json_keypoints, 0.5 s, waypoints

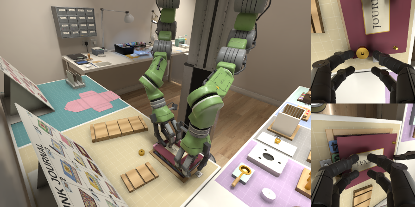R 478 137 51, 7 50 -87, 13 86 50, 15, tips 18 -15 146, 18 16 147, -18 16 147, -18 -16 146. L 532 258 50, 1 0 -100, -95 31 -1, 34, tips 19 25 147, 18 -25 146, -18 -25 146, -18 25 146. Base. Camera 932 397 518, -69 -52 -49, -62 78 5
{"right": {"points": [469.4, 77.7, 154.3, 475.9, 122.4, 41.8, 480.3, 152.1, 59.2], "thumb": [18.1, -15.0, 146.2], "index": [18.4, 15.6, 146.6], "middle": [-18.4, 15.7, 146.7], "ring": [-18.4, -16.2, 146.1]}, "left": {"points": [531.1, 257.9, 170.2, 506.0, 266.3, 50.1, 557.4, 249.6, 50.3], "thumb": [18.8, 25.0, 146.6], "index": [18.4, -25.0, 146.3], "middle": [-18.4, -24.6, 146.2], "ring": [-18.4, 25.2, 146.2]}, "base": [0.0, 0.0, 0.000]}

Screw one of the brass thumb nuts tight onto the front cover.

{"right": {"points": [468.6, 77.2, 151.1, 474.6, 118.3, 36.4, 480.0, 154.9, 57.8], "thumb": [18.0, -23.2, 149.2], "index": [18.4, 15.5, 146.6], "ring": [-18.4, -16.4, 146.1]}, "left": {"points": [528.2, 258.5, 170.5, 502.0, 262.0, 50.4, 555.7, 255.3, 50.7], "thumb": [18.8, 24.4, 146.5], "index": [18.4, -25.1, 146.2], "middle": [-18.4, -24.0, 146.3], "ring": [-18.4, 24.9, 146.2]}, "base": [-0.2, 0.0, 0.000]}
